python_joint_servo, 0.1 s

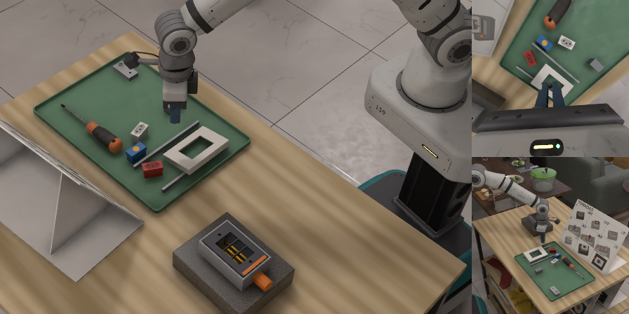R joints 22 39 86 0 55 -166, 621 -230 133, 0 -1 -100, -59 -81 1, 8. Torso joints 483. Camera 1292 722 1320, -44 -49 -75, -79 61 6
arm.servo_j([0.386, 0.687, 1.499, -0.008, 0.957, -2.894])
arm.gripper.move(0.008)
torso.move(0.483)

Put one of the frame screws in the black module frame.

arm.servo_j([0.280, 0.660, 1.529, -0.008, 0.953, -2.911])
arm.gripper.move(0.000)
